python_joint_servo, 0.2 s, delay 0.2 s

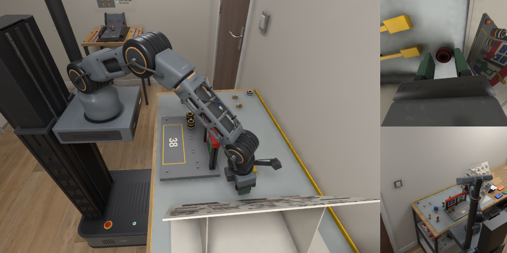R joints 34 59 71 10 44 -49, 563 -318 39, 17 2 -98, 14 -99 0, 44. Torso joints 572. Base. Camera 375 -661 609, 4 74 -67, 100 -5 1
arm.servo_j([0.601, 1.022, 1.231, 0.171, 0.763, -0.856])
arm.gripper.move(0.044)
torso.move(0.572)
base.move(0.000, 0.000, 0.000)

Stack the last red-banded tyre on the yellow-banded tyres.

arm.servo_j([0.598, 1.052, 1.215, 0.173, 0.748, -0.856])
